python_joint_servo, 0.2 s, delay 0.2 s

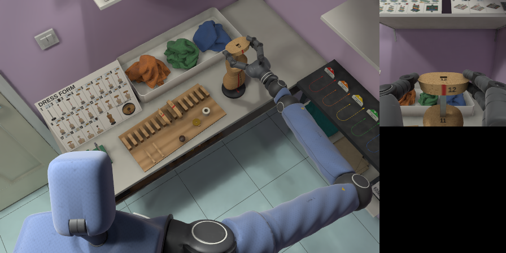R joints 50 52 -70 86 9 14 160, 1004 -247 349, 74 67 -1, 67 -74 -6, 103, tips 0 -66 177, 15 56 179, -15 62 178. Torso joints 912. Base. Camera -58 -271 1668, 44 12 -89, 16 -99 -5
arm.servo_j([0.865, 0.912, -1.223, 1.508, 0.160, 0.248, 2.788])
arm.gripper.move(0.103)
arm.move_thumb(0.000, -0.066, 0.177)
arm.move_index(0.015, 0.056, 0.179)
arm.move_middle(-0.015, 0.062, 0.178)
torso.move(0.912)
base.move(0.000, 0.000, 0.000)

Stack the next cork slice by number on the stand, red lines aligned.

arm.servo_j([0.859, 0.906, -1.225, 1.500, 0.162, 0.250, 2.776])
arm.gripper.move(0.088)
arm.move_thumb(0.000, -0.060, 0.177)
arm.move_index(0.015, 0.054, 0.178)
arm.move_middle(-0.015, 0.051, 0.178)
